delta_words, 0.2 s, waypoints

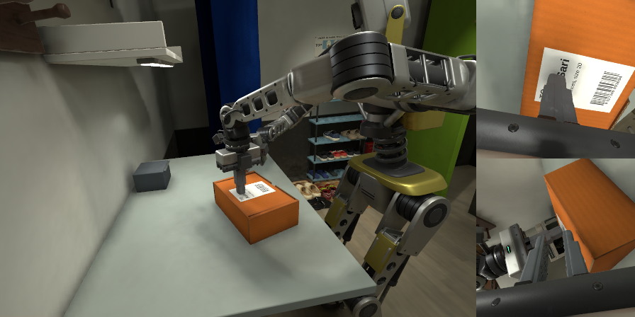R 2 305 715, -43 22 -88, 24 96 13, 20. L -14 319 579, 0 100 0, 89 0 46, 0. Base. Camera 412, -2 36 93, 100 7 0

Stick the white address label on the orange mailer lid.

R left 40 away 30 tipnear 1 cw 1 open 10 L right 25 up 5 away 15 tipaway 0 open 1 B499500500
